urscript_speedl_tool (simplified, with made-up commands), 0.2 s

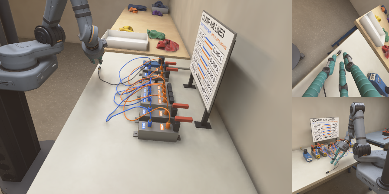R -238 460 1053, -5 71 70, -6 -70 71, 28. Base. Camera 1362, 5 54 84, 100 -10 0

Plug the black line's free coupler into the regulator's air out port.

speedl(in_tool([-0.010, -0.031, 0.102, -0.05, 0.05, 0.03]), a=5)
rq_move(199)
set_base([0.000, 0.000, 0.00])
